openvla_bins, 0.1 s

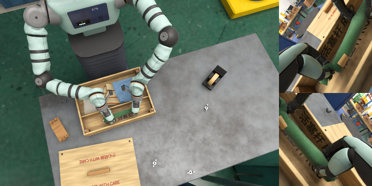R -162 145 1204, -1 31 95, 48 83 -27, 18, tips 13 19 105, 18 50 105, 3 48 106. L -26 104 1220, -1 31 95, 2 -95 31, 0, tips 14 -31 104, 17 -44 105, 5 -39 106. Base. Camera 2091, 1 -31 -95

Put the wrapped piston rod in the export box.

130 127 132 128 128 128 10 128 128 128 128 128 128 128 128 128 131 127 132 128 128 128 1 128 128 128 128 128 128 128 128 128 128 128 128
